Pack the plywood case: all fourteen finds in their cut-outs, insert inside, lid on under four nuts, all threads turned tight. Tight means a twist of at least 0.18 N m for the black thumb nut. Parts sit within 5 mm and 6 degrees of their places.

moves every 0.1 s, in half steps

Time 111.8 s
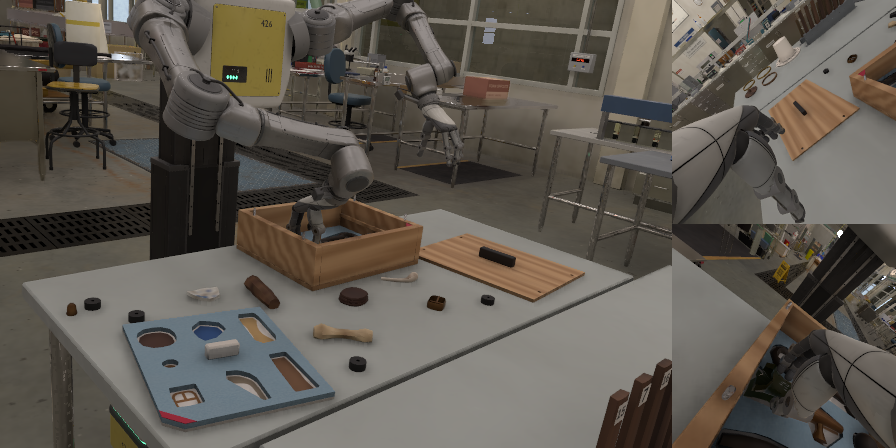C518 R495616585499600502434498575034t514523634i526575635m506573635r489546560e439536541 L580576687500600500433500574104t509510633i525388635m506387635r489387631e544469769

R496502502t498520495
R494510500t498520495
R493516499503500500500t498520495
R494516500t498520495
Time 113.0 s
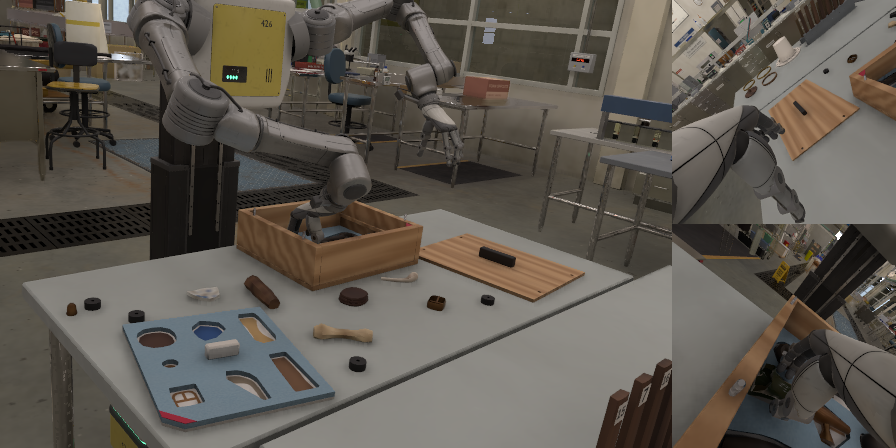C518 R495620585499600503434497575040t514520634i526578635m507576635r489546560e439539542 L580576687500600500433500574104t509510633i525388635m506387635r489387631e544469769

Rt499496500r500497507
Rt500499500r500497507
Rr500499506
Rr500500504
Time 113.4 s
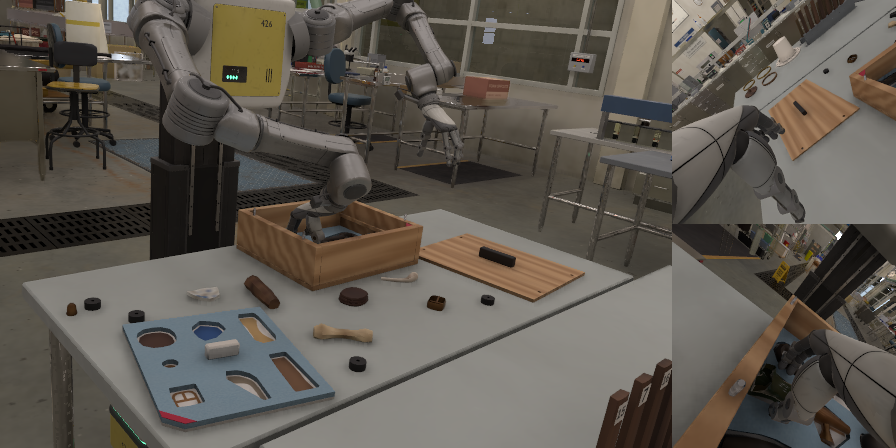C518 R495620585499600503434497575051t513516634i526584635m507584635r489543569e439539542 L580576687500600500433500574104t509510633i525388635m506387635r489387631e544469768

hold
hold
R497490500r500500501
R497478500
R497460500
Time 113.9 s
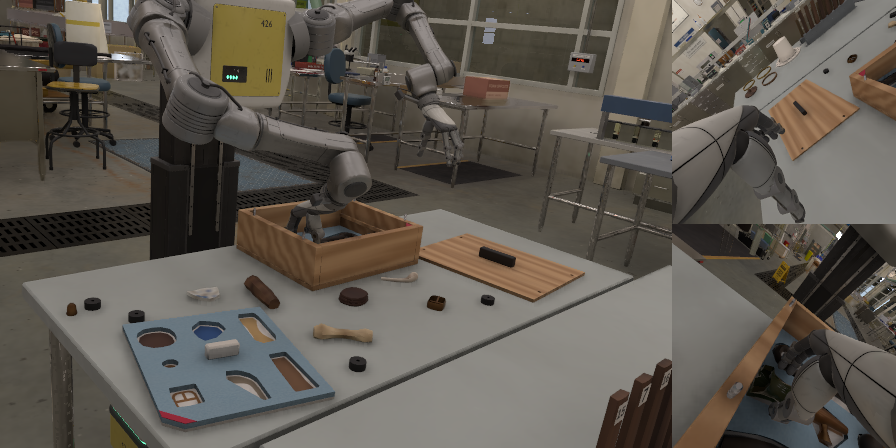C518 R495618585499600503434497575051t513517634i526584635m507584635r489543571e438538541 L580576687500600500433500574104t509510633i525388635m506387635r489387631e544469768

R496444499500502500500t500502500i500498500m500498500
R497426494500506500500t501505500i500495500m500495500
R494414486500512500500t501505500m500495500e487448472
R492418474500522500500t501505500i500495500m500495500
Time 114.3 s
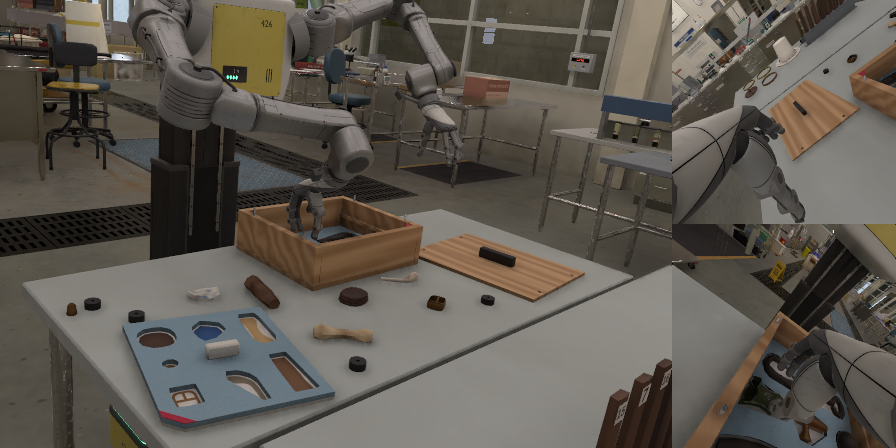C518 R495603584500600503437498578043t514520634i526580635m507580635r489543571e436530537 L580576687500600500433500574104t509510633i525388635m506387635r489387631e543469769

R488432462500532500500t501504500i500496500m500496500
R486454447500544500500t501504500
R481472434501554501500t500505499i499497499m500497499r500500499
R479488425501564501500t500501500i500499500m500499500r500501500
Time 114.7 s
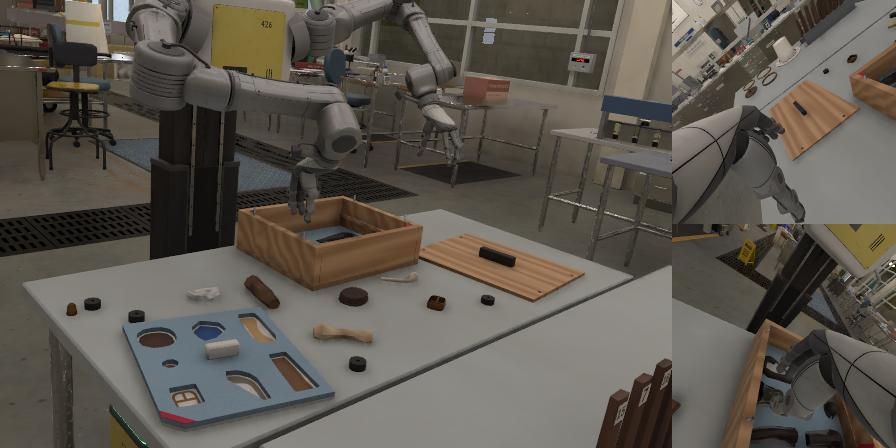C518 R492593573500600503463498593034t514525634i526576635m507576635r489543571e423523530 L580576687500600500433500574104t509510633i525388635m506387635r489387631e543469769

R477496420500568500500t500502500i500499500m500499500r500501500e412484478
R477498418499570499500t500508499i500496500m500496499r500500498
R477498418499570499500t500499500i500501500m500501500r500499500
R477500418500570500500i500501500m500501500
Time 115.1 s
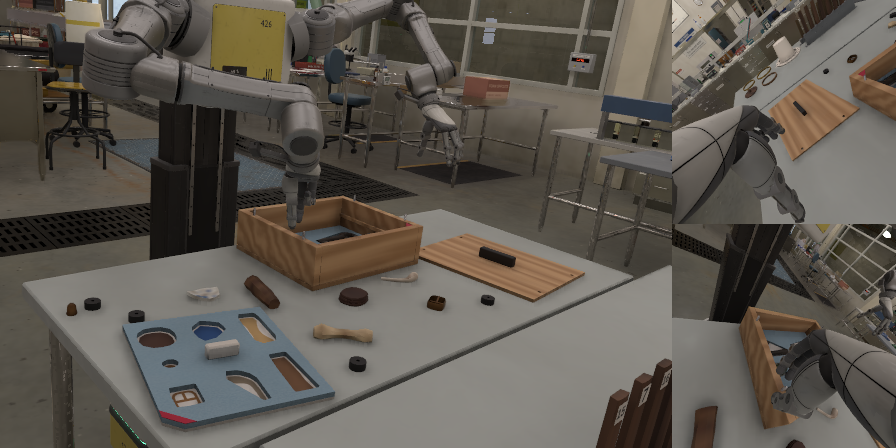C518 R488592556501600502513498599027t515530634i526573635m507573634r489543570e404520526 L580576687500600500433500574104t509510633i525388635m506387635r489387631e543469769

R479500419500570500500t499495501
R479500419497570500500e426480498
R479498419497570500500e432478501
R477498418499572499500e435480503
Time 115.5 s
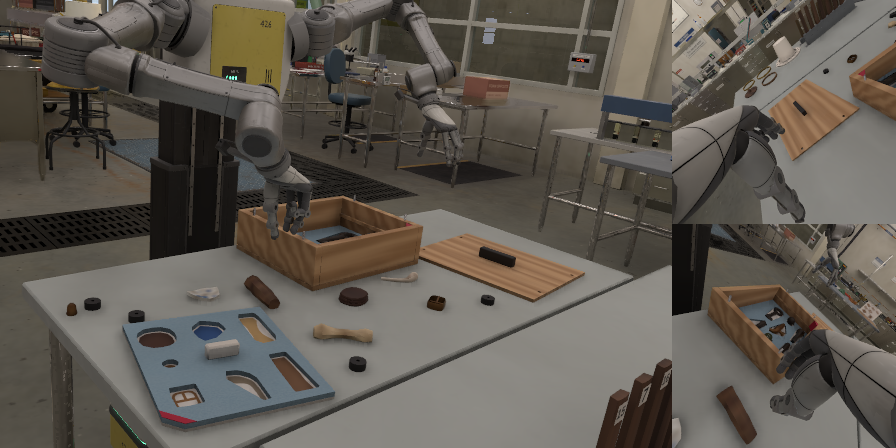C518 R485592541501600501555499583034t514525634i526575635m507575635r489543571e388516526 L580576687500600500433500574104t509510633i525388635m506387635r489387631e543469769

R477500418499570499500e441484506
R477500420499570499500e452482505
R479500419499570499500
R479500419497570500500
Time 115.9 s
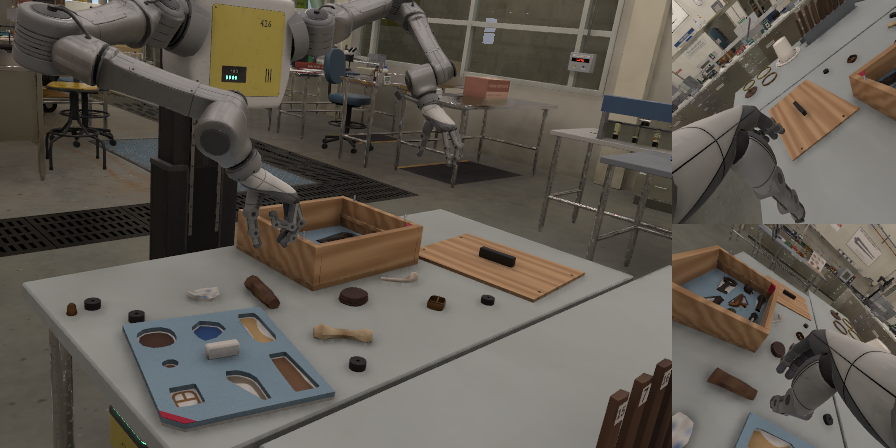C518 R480592521501600501592499539034t514525634i526575635m507575635r489543571e377512527 L580576687500600500433500574104t509510633i525388635m506387635r489387631e544469768

R479500419497570500500
R480498420497570500500
R479500419497572500500
R482502419497572500500
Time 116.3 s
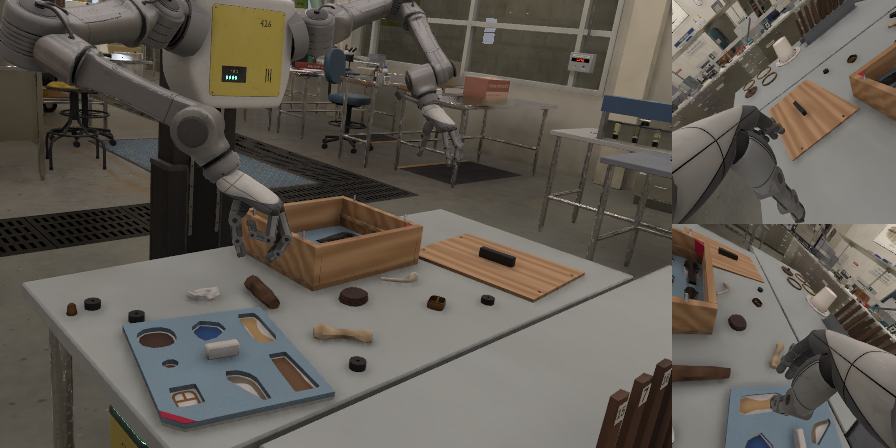C518 R476592504500600500599500489034t514525634i526575635m507575635r489543571e370512529 L580576687500600500433500574104t509510633i525388635m506387635r489387631e544469768

R482508419499570499500
R480522417497570500500
R480540420497570500500
R482560424497566500500
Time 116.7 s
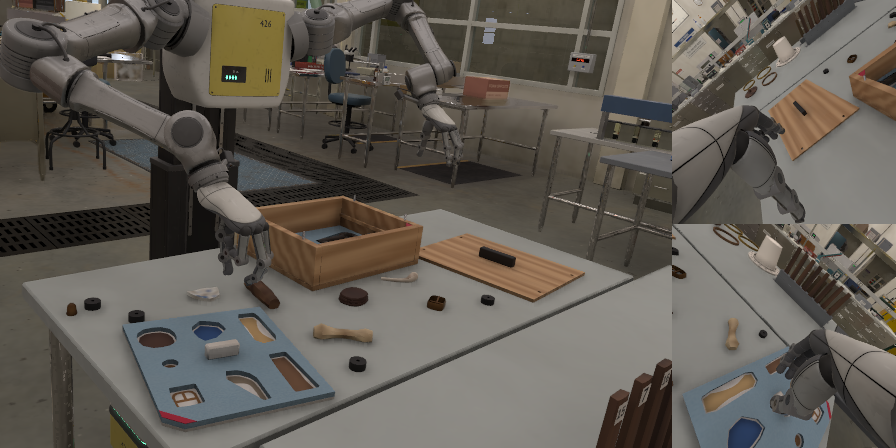C518 R472595488500600500585500447034t514525634i526575635m507575635r489543571e370522531 L580576687500600500433500574104t509510633i525388635m506387635r489387631e544469768

R484574431499560501500
R486576444499550501500
R489566458497540500500
R493548472496528502500
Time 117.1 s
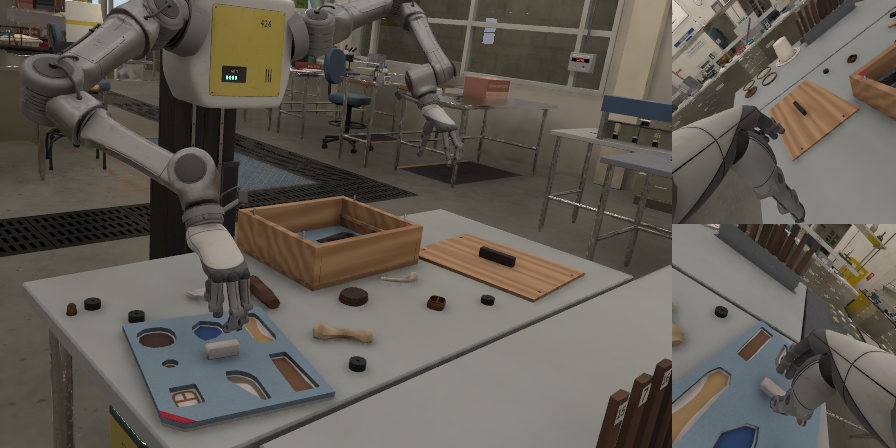C518 R469609475500600501557501418034t514525634i526575635m507575635r489543571e377537533 L580576687500600500433500574104t509510633i525388635m506387635r489387631e544469768

R495528485496516502500e523522504
R500512494
R500504500499502501500
hold
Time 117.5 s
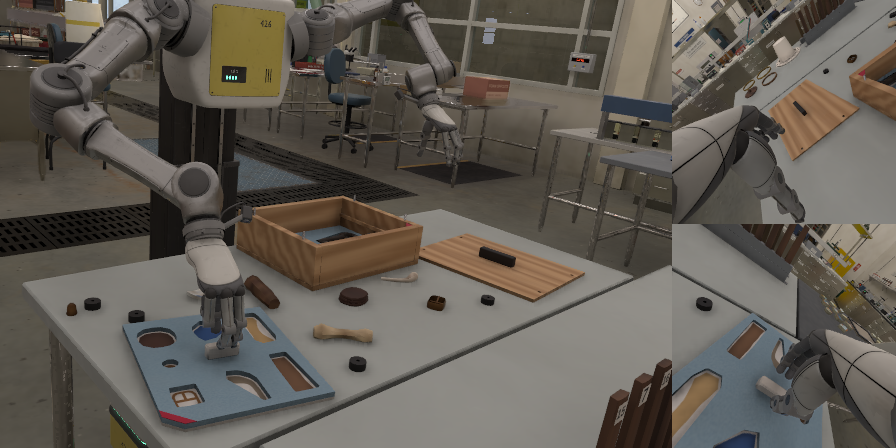C518 R468615471499600500548500412034t514525634i526575635m507575635r489543571e380539534 L580576687500600500433500574104t509510633i525388635m506387635r489387631e543469769

R499498501500500500500
R499498501
R499504501
R500512503500500497500
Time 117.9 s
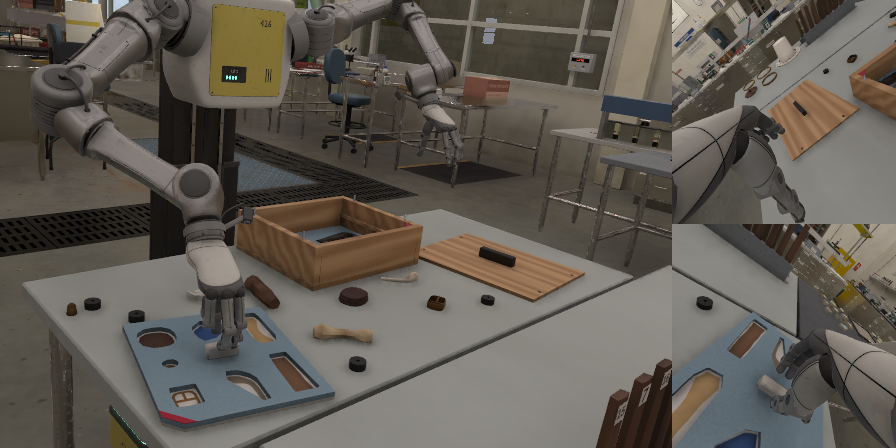C518 R468616471500600500548500412034t514525634i526575635m507575635r489543571e380539534 L580576687500600500433500574104t509510633i525388635m506387635r489387631e544469769

R501520501
R499526501
R497524500
R499516501
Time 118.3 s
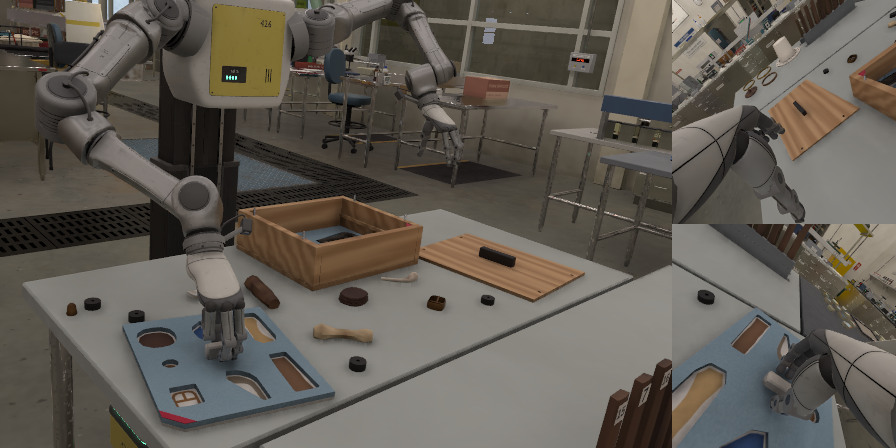C518 R469620471500600500548500412034t514525634i526575635m507575635r489543571e381543535 L580576687500600500433500574104t509510633i525388635m506387635r489387631e544469769

R499506501
hold
hold
Rt501504499i500499500m500499500
Rt501507499i500496500m500496500
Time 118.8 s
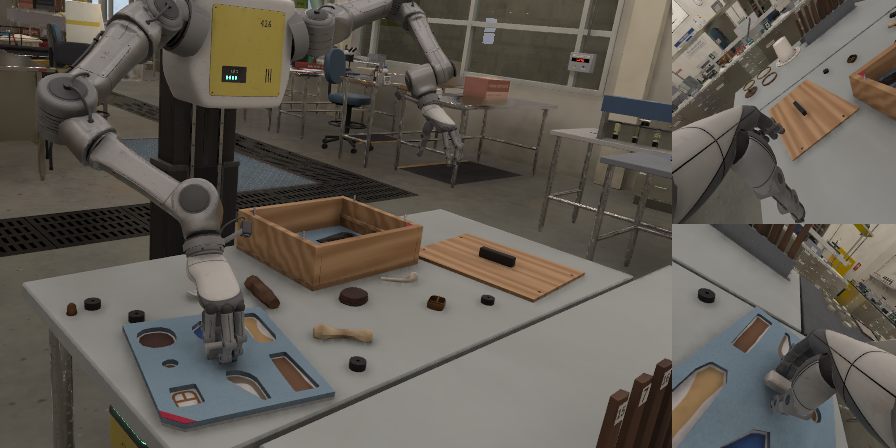C518 R469621472500600500548500412033t514526634i526575635m507575635r489543571e382543535 L580576687500600500433500574104t509510633i525388635m506387635r489387631e544469769

Rt501506500
Ri500496500m500496500
Rt500502500i500496500m500496500
Rt501503500i500496500m500496500
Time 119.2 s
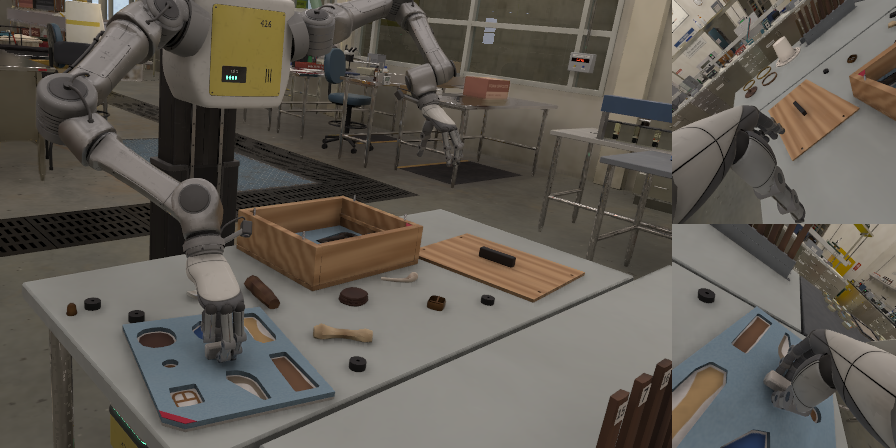C518 R469621472500600500548500412022t515532634i526570635m507570635r489543571e382543535 L580576687500600500433500574104t509510633i525388635m506387635r489387631e544469769

Rt501504500i500496500m500496500
Ri500496500m500496500
Rt500499500i500496500m500496500
Ri500495500m500501500
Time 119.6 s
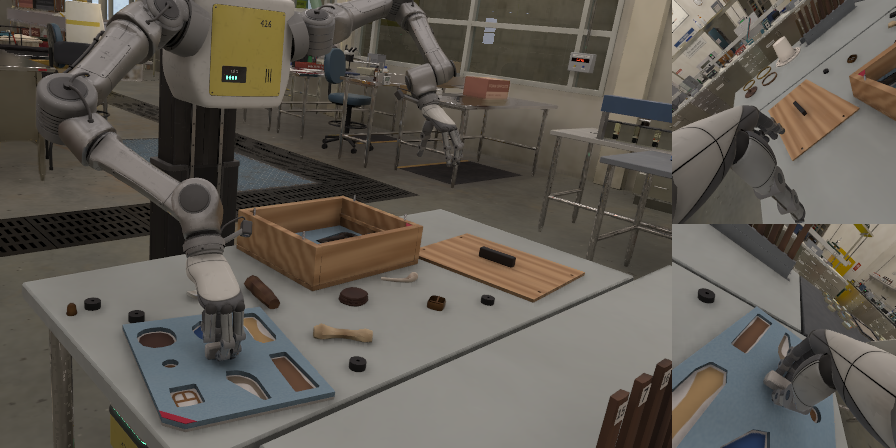C518 R469621471500600500548500412016t516533634i526565636m507565635r489543571e382543535 L580576687500600500433500574104t509510633i525388635m506387635r489387631e544469769

Rt501508498i499497499m500498499r500501499
Rt502519495i499495498m500494497r500500497
Rt503525491i498492496m500490495r500500497
Rt502522492i498490496m499491496r500500497
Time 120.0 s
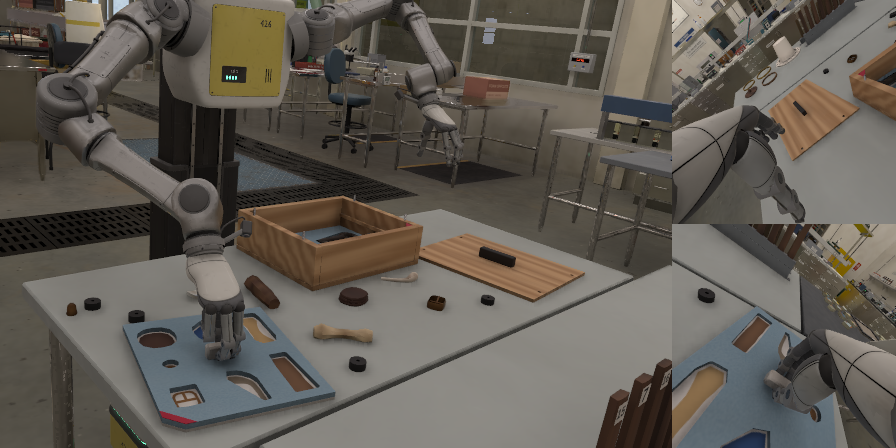C518 R469621472500600500548500412012t516537634i526565635m507565635r489543569e382543535 L580576687500600500433500574104t509510633i525388635m506387635r489387631e544469769

Rt502521492i498489496m499490496r500500497
Rt502521493r500500497
Rt502521493r500500497
Rt502521493r500501497
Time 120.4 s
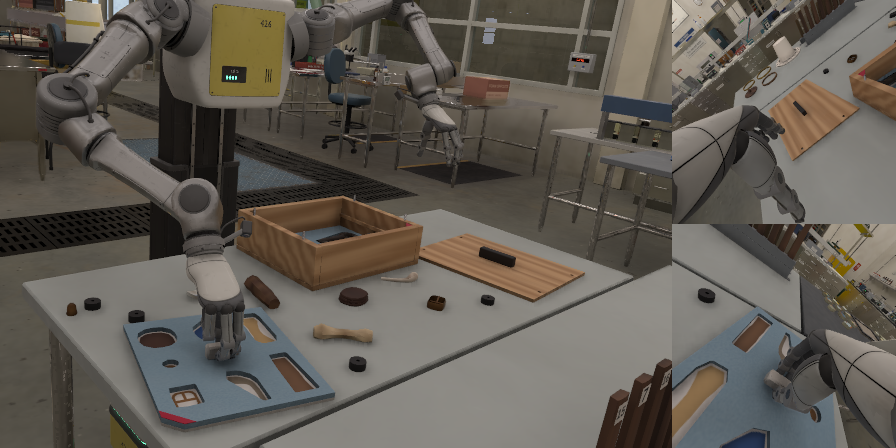C518 R469621472500600500548500412012t516537634i525565635m507565635r489543564e382543535 L580576687500600500433500574104t509510633i525388635m506387635r489387631e544469769

R497488500t502521492r500501497
R499476501t502521492
R500460503500498500500t501521492r500501498
R500448508500496500500t501521492m500489495
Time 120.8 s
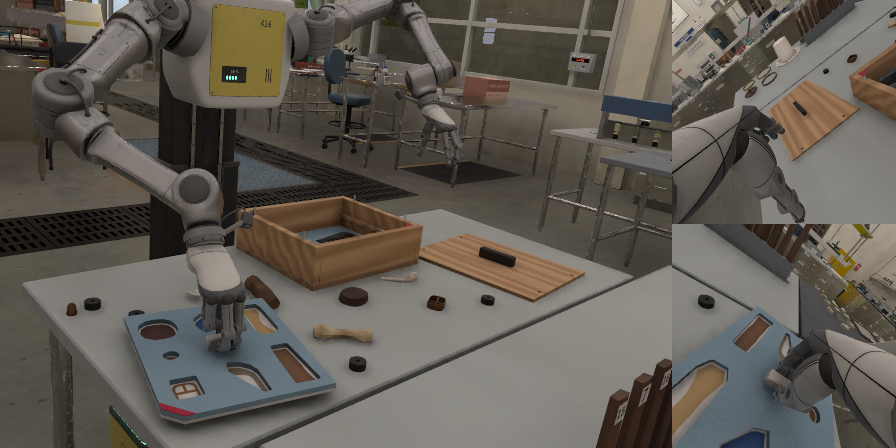C518 R469616472500600500549500413012t516537634i525565635m507565635r489545561e380541535 L580576686500600500433500574104t509510633i525388635m506387635r489387631e543469769

R504430522500492500500t501521492r500501499
R509416538500486500500t501521492r500502499
R514412553500480500500t501521492e477444484
R519414566501476501500t501521492
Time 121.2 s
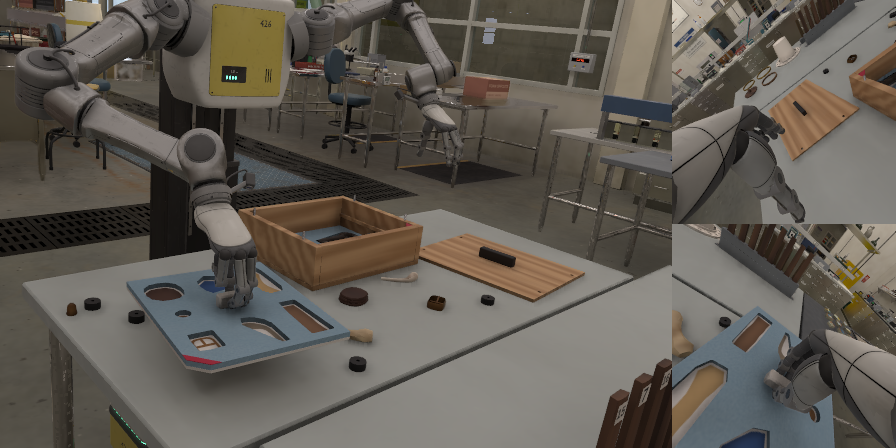C518 R471600480500600499558499419012t516537634i526565635m507565635r489547560e375532532 L580576687500600500433500574104t509510633i525388635m506387635r489387631e543469769

R521420578501470501500t501521492
R524430587503468500500t501520492
R526446594503464500500t501520492
R528460598503462500500t501521492
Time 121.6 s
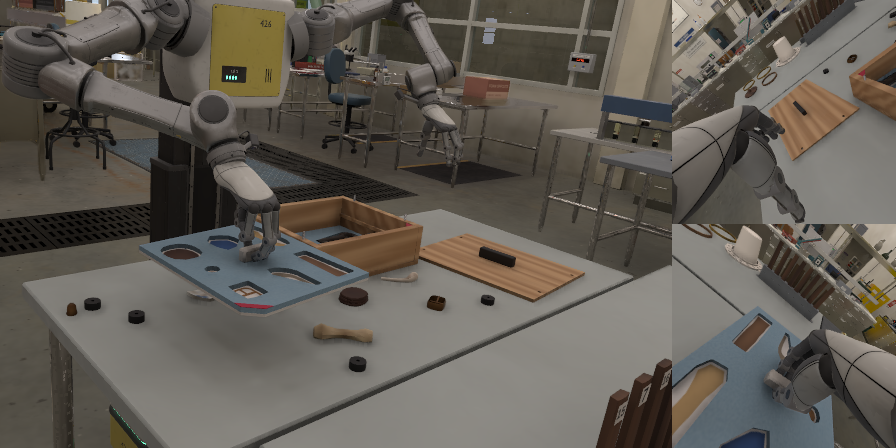C518 R477587498500600500576500435012t516537634i526565635m507565635r489547560e370524531 L580576687500600500433500574104t509510633i525388635m506387635r489387631e544469769

R528476601501460499500t501521492
R529486602501460499500t501521492e510490495
R531494603501460501500t501520492
R531496603501460501500t501520492
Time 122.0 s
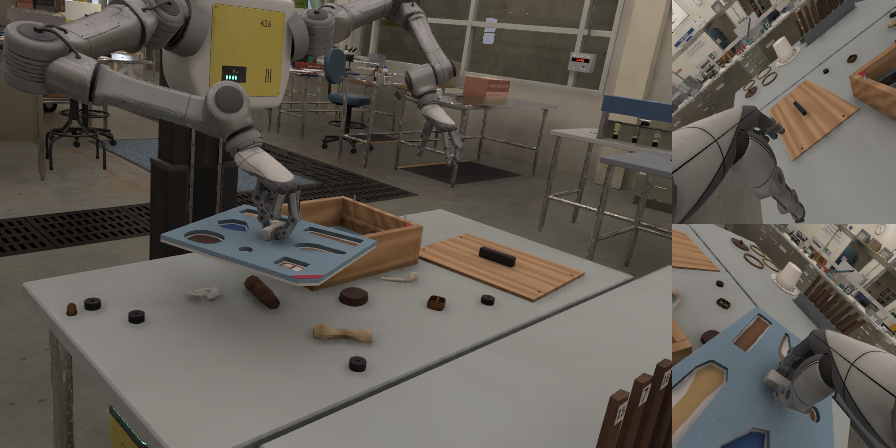C518 R483585519500600499591500458012t516537634i526565635m508565635r489547560e371521530 L580576687500600500433500574104t509510633i525388635m506387635r489387631e544469768

R530498605503460500500t501520492
R528498603501462499500t501520493
R529496602501462499500t501521493
R529498602503460500500t501520493
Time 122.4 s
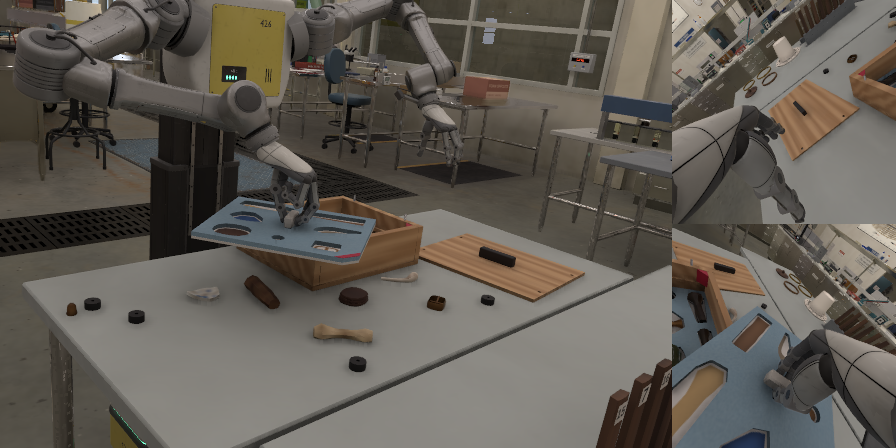C518 R489585538500600500598500482012t516537634i526565635m507565635r489547560e376524529 L580576687500600500433500574104t509510633i525388635m506387635r489387631e544469768

R529498602501460501500t501521493e548506492
R530498605500460500500t501521492e553504492
R529496602501462499500t501521492
R528496601503462500500t501521492
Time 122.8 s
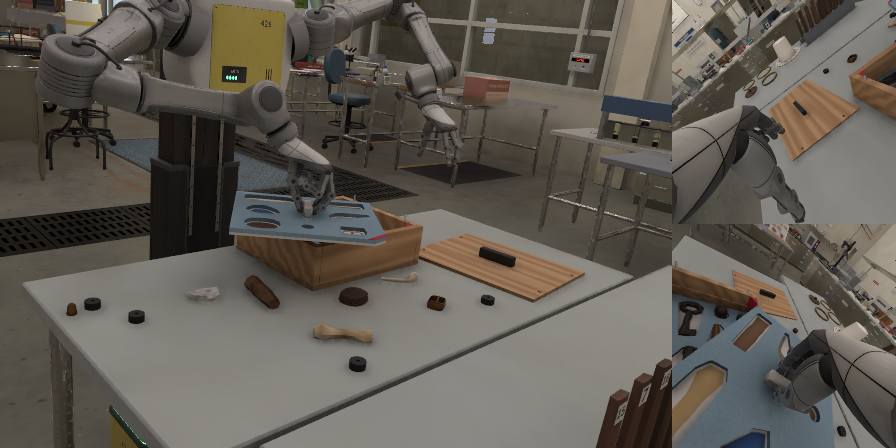C518 R496585562500600500599500514012t516537634i526565635m508565635r489547560e387525528 L580576687500600500433500574104t509510633i525388635m506387635r489387631e544469768

R527496602503462500500t501521493
R528496601501462499500t501521493
R528498601500462500500t501521493
R526496599500462500500t501521492
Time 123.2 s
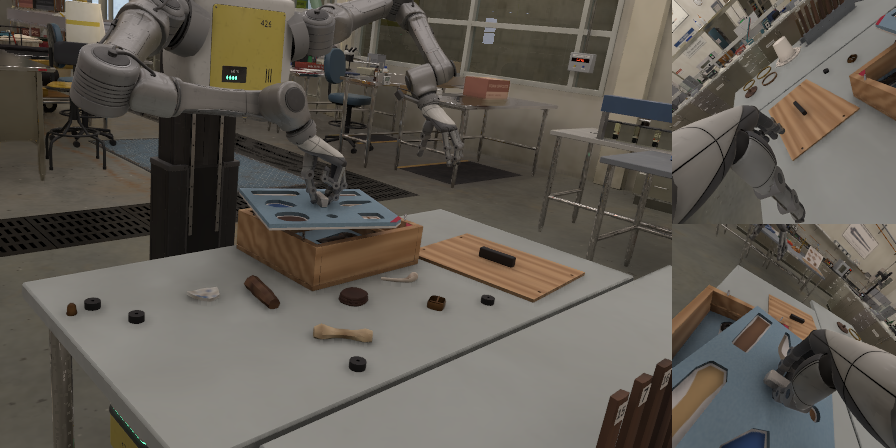C518 R502585581500600500593500538012t516537634i526565635m508565635r489547560e402528528 L580576687500600500433500574104t509510633i525388635m506387635r489387631e544469769

R526496596501462499500t501521492
R525500592501464499500t501521492
R521506578500470500500t501521493
R516514563500476500500t501521493e562504515
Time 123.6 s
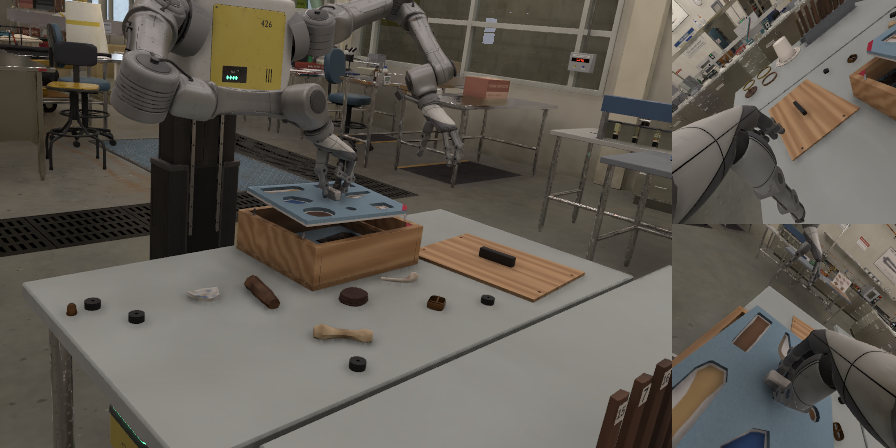C518 R508586602500600499579501562012t516537634i526565635m508565635r489547560e418529531 L580576687500600500433500574104t509510633i525388635m506387635r489387631e544469769

R511528545503482500500t501521492i499490497e540512515
R506538529503488500500t501521492e522524514
R499532513t501521492e509522511
R497522503t501520493e502516507
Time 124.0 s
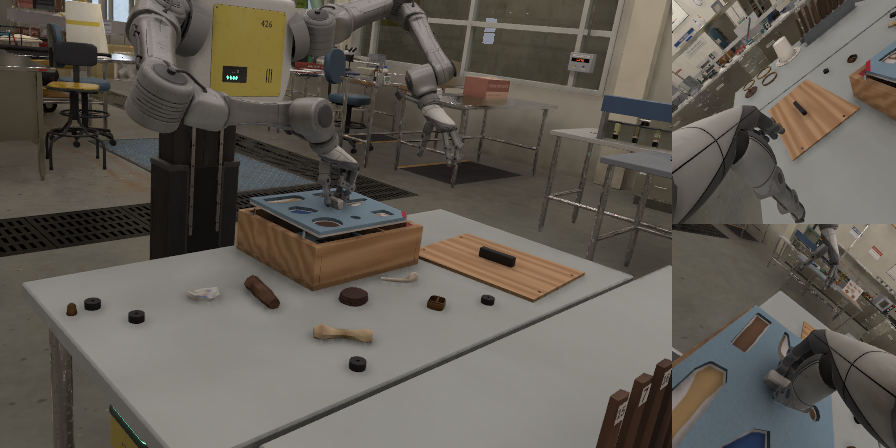C518 R510593607499600500574500567012t516537634i526565635m508565635r489547560e424533534 L580576687500600500433500574104t509510633i525388635m506387635r489387631e544469769

R497510500t501520493e500508503
Rt501520493e501502501
Rt501521493
Rt501521493
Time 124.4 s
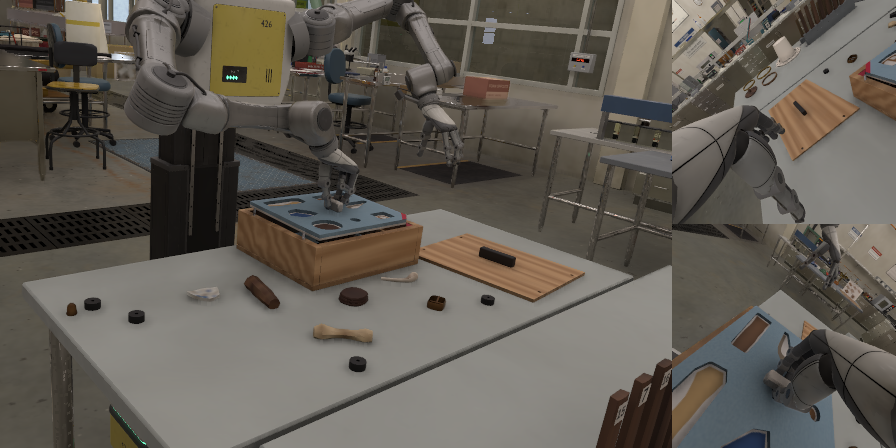C518 R510594607500600501574500567012t516537634i526565635m508565635r489547560e424534534 L580576687500600500433500574104t509510633i525388635m506387635r489387631e543469769

Rt501521492
R496496502498502496500t501521492
Rt501521492
R496500502498502496500t501521492
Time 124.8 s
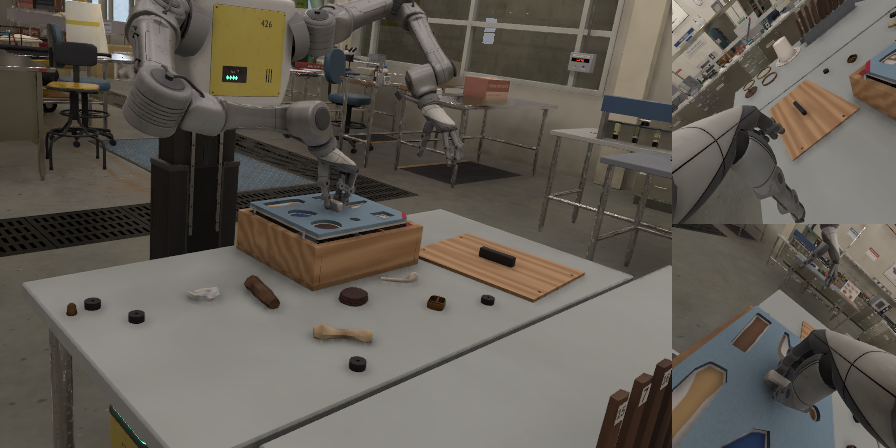C518 R510594607501600500575499566012t516537634i526565635m508565635r489547560e423535534 L580576687500600500433500574104t509510633i525388635m506387635r489387631e544469769

R497504500t501521492
Rt501521492
Rt501521492
Rt502521492
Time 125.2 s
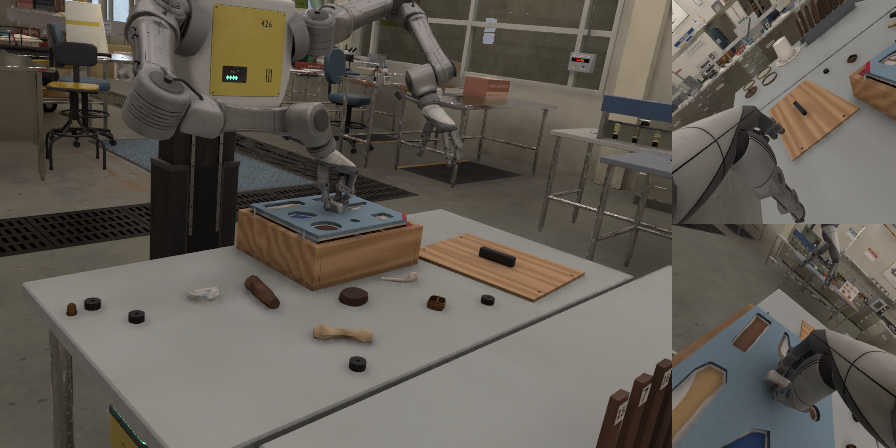C518 R510595607502600499575499566012t516537634i526565635m508565635r489547560e422537535 L580576687500600500433500574104t509510633i525388635m506387635r489387631e544469769

Rt502521492
R497498500t502520492
R497502500t502520492
R497506500499500501500t502521493m498488495
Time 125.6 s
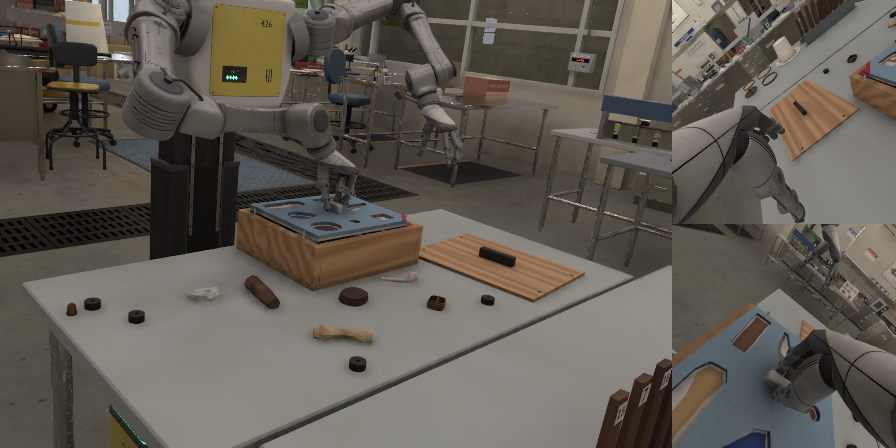C518 R510596607502600499575499566012t516537634i526565635m508565635r489547560e422537535 L580576687500600500433500574104t509510633i525388635m506387635r489387631e544469769

R496508502t502521493
R497510500t502521493
R497510500t502521492
R497506500t502521492
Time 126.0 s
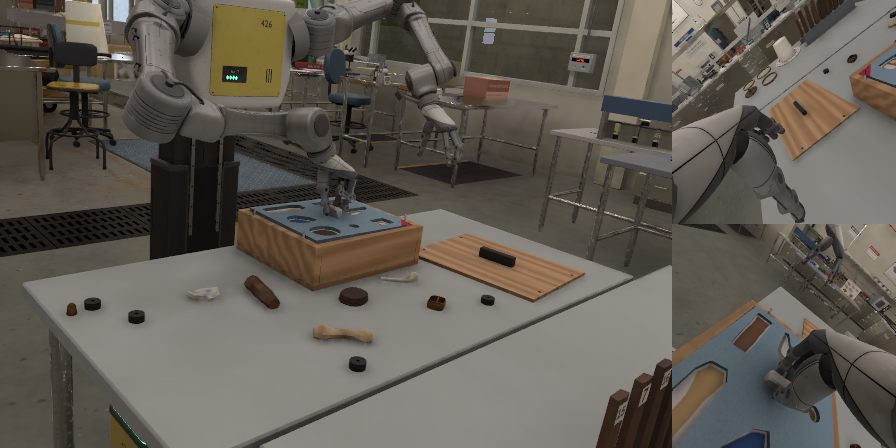C518 R510599607501600499575500566012t516537634i526565635m506565635r489547560e422538535 L580576687500600500433500574104t509510633i525388635m506387635r489387631e544469769

R496502499t502521492
Rt502521492
R497498500t502521492
Rt502521492
Rt502521492
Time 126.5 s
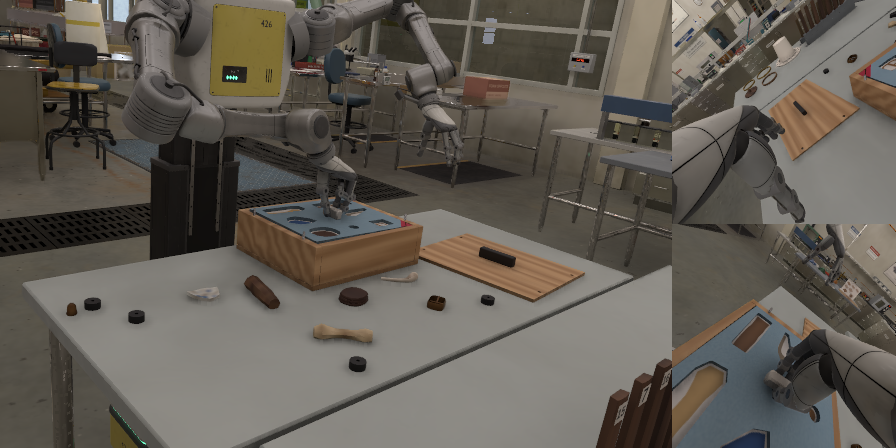C518 R509599607501600499575500566012t516537634i526565635m506565635r489547560e422539535 L580576687500600500433500574104t509510633i525388635m506387635r489387631e544469769

R497502500t502521492
R497510500t502521492
R497520500t502521492
R497524500t501521492
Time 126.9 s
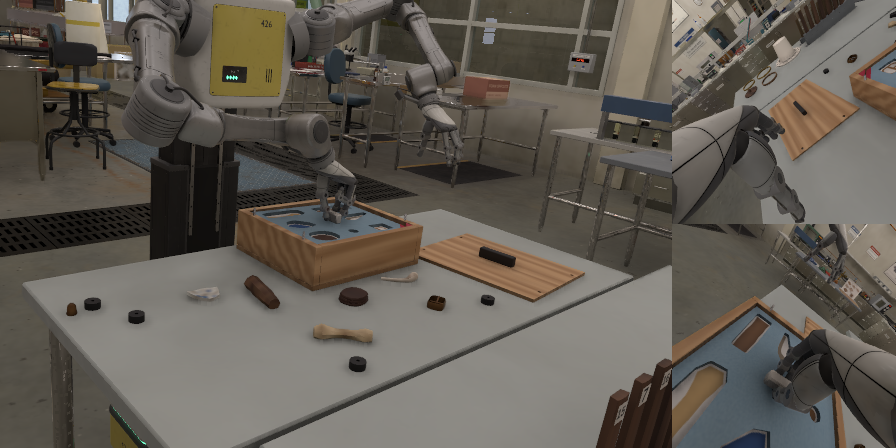C518 R509602607501600499575500566012t516537634i526565635m506565635r489547560e422540536 L580576687500600500433500574104t509510633i525388635m506387635r489387631e544469769

R497524500t501521492
R497520500t501521492
R496512502t501521492
R496508502t501516495i498492498m500492496
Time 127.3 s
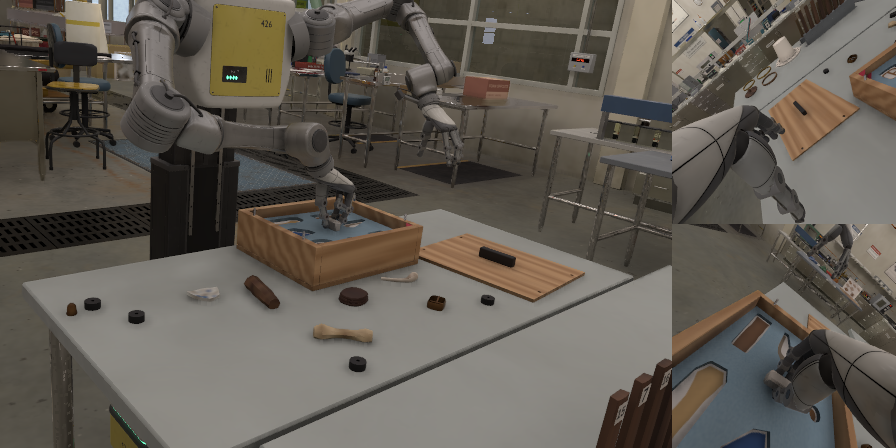C518 R509607607501600499575500566012t516537634i526565635m506565635r489547560e421543537 L580576687500600500433500574104t509510633i525388635m506387635r489387631e544469769

R497504500t500505499i499497500m500497499
Rt500499500i500501500m500501500
hold
Rm500501500
Rt500500499i500501500m500501500
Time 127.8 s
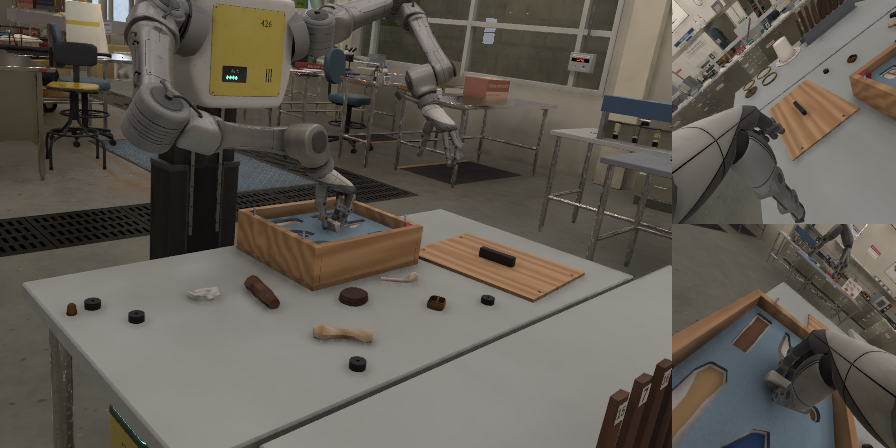C518 R509607607501600499575500566016t516534634i526566636m506566635r489547560e421544538 L580576687500600500433500574104t509510633i525388635m506387635r489387631e544469768

Rt500498500i500503500m500503500
Rt499493500i500508500m500507500r500499503
Rt499491500i500509500m500509500r500497506
Rt499493500m500506500r500497507
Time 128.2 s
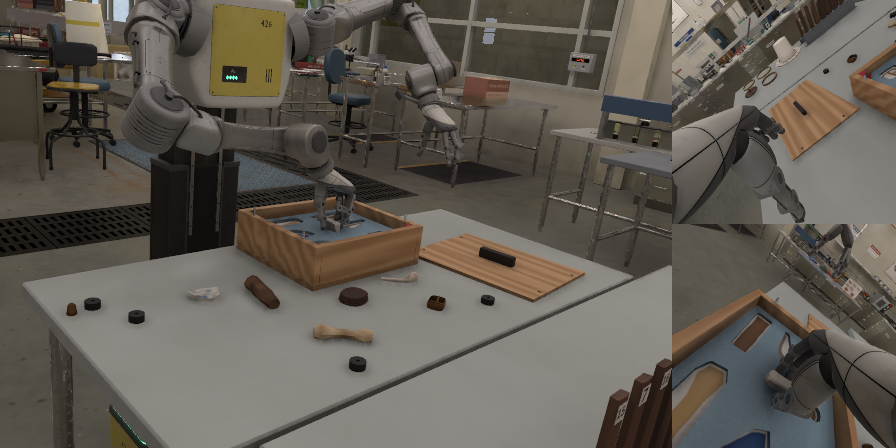C518 R509607607501600499575500566031t515527634i526574636m506574635r489545565e421544538 L580576687500600500433500574104t509510633i525388635m506387635r489387631e544469768

Rr500498507
hold
Rr500500503
hold
Rr500500501
hold
Ri499500500
hold
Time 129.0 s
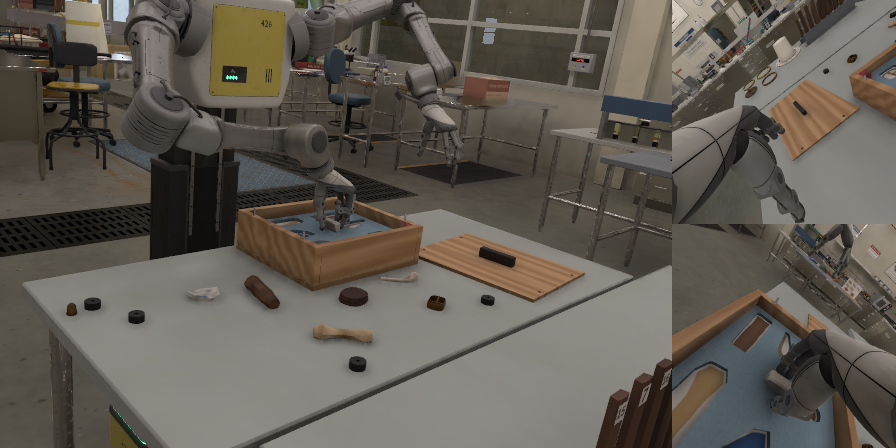C518 R509607607501600499575500566034t514525634i526576636m506576635r489543571e421544538 L580576687500600500433500574104t509510633i525388635m506387635r489387631e544469768

R497490500
R497478500
R497460500
R497446500
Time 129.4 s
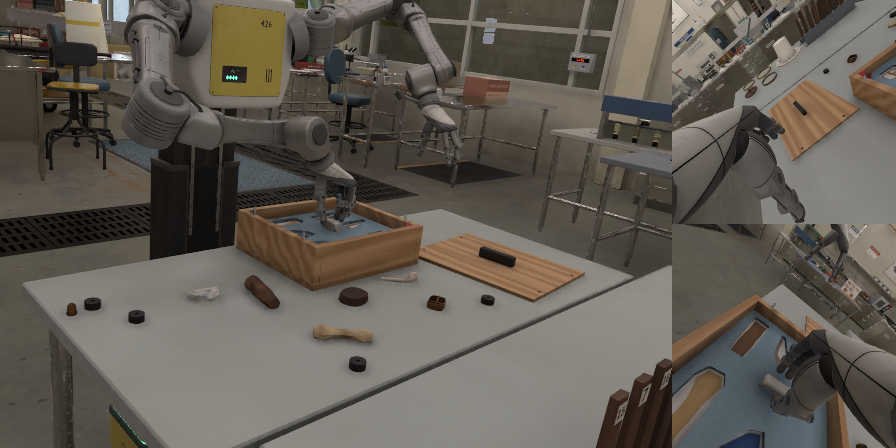C518 R509601607501600499575500566034t514525634i525576636m506576635r489543571e422541536 L580576687500600500433500574104t509510633i525388635m506387635r489387631e544469768

R497438500
R497440500
R499454501
R497470500
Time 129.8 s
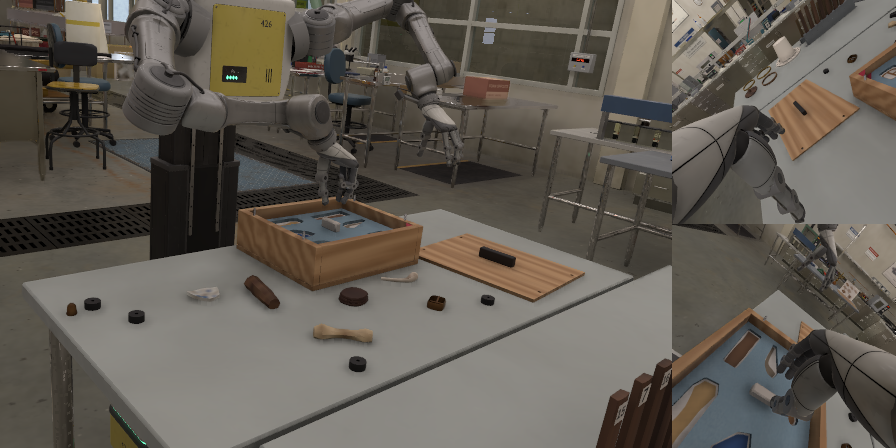C518 R509591607501600499575500566034t514525634i525576636m506576635r489543571e423534534 L580576687500600500433500574104t509510633i525388635m506387635r489387631e544469768

R497486500
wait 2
R497498500
Rt500497501i500505501m500496498
Rt497486502i497517502m499482485
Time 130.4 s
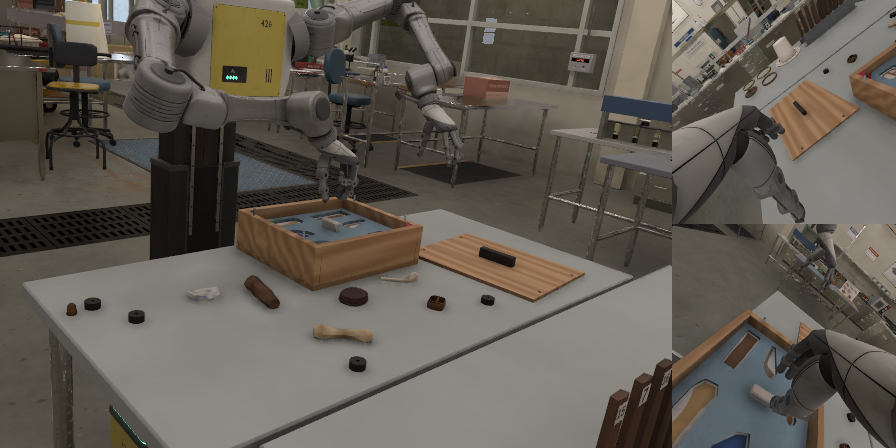C518 R509590607501600499575500566035t514524634i525577636m506575635r489543571e423533533 L580576687500600500433500574104t509510633i525388635m506387635r489387631e544469768

Rt496474501i494526501m499475467
Rt495471498i493527498m500480457
Rt497479497i494519497m501490467
Ri498510497
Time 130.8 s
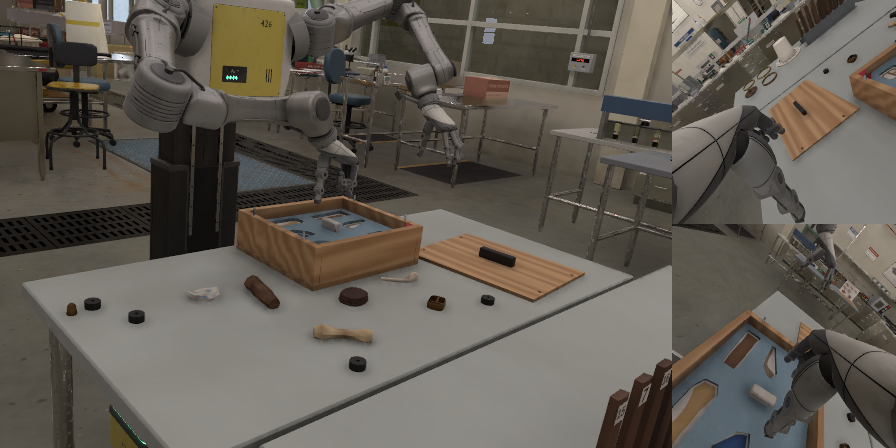C518 R509590607501600499575500566068t509494634i518609635m506548590r489543571e423533533 L580576687500600500433500574104t509510633i525388635m506387635r489387631e544469768

Ri498503499m501498492
Rm500500494
R499498499t500503500i499499500
R504498496500502500500t500505501i500496501
